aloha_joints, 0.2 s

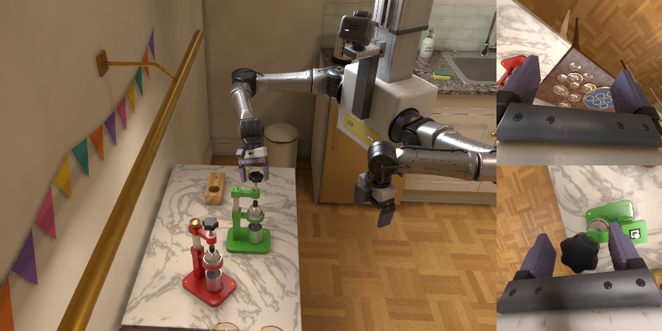R joints 89 32 -93 105 -90 56 19, 520 -17 1105, 12 50 -86, 81 -55 -20, 70. L joints -14 109 24 122 110 -88 37, 376 410 1227, 0 0 -100, 0 100 0, 94. Torso joints 420. Base. Camera 1107 1126 2057, -36 -74 -57, -90 44 0
[-0.237, 1.899, 0.412, 2.124, 1.926, -1.537, 0.654, 1.00, 1.554, 0.555, -1.620, 1.829, -1.566, 0.980, 0.339, 0.75, 0.420, 0.000, 0.000, 0.000]

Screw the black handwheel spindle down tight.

[-0.237, 1.899, 0.412, 2.124, 1.926, -1.537, 0.654, 1.00, 1.557, 0.554, -1.621, 1.829, -1.563, 0.988, 0.339, 0.75, 0.420, 0.000, 0.000, 0.000]
